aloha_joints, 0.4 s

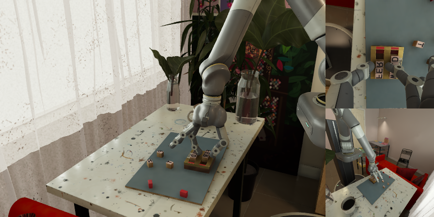R joints 37 33 39 133 -47 26 40, 461 13 68, 6 10 -99, 98 -21 4, 25, tips 0 -25 176, 30 118 163, 0 23 178, -30 112 166. Torso joints 639. Camera 426 984 615, 18 -91 -37, -98 -18 -2
[0.654, 0.572, 0.680, 2.318, -0.822, 0.447, 0.696, 0.16, 0.000, -0.025, 0.176, 0.030, 0.118, 0.163, 0.000, 0.023, 0.178, -0.030, 0.112, 0.166, 0.639]

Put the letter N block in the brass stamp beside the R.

[0.708, 0.547, 0.743, 2.307, -0.776, 0.494, 0.670, 0.19, 0.000, -0.027, 0.176, 0.030, 0.125, 0.157, 0.000, 0.026, 0.178, -0.030, 0.125, 0.158, 0.638]
